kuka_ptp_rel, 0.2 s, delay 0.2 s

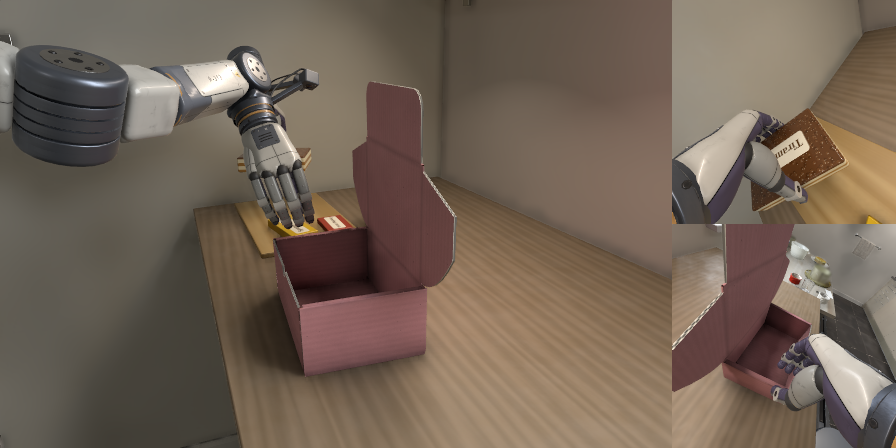R joints 68 14 -75 70 34 -115 145, 644 -154 950, 25 -3 -97, -9 -100 0, 28, tips 15 25 124, 21 68 126, 4 68 125, -12 69 122, -28 71 109. L joints 50 3 -20 64 -23 -99 69, 703 254 958, 3 6 -100, -45 -89 -7, 96, tips 15 12 123, 21 -102 125, 4 -100 125, -13 -100 122, -28 -94 107. Torso joints 757. Base. Camera 462 -850 1181, 30 89 -33, 94 -34 -4

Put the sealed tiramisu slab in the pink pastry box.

R: PTP_REL {A1 0.03, A2 0.09, A3 0.03, A4 0.25, A5 0.05, A6 -0.13, A7 0.08}
R: GRIP(28.2)
L: PTP_REL {A1 -0.08, A2 0.02, A3 -0.02, A4 0.27, A5 -0.03, A6 -0.16, A7 -0.04}
L: GRIP(82.2)
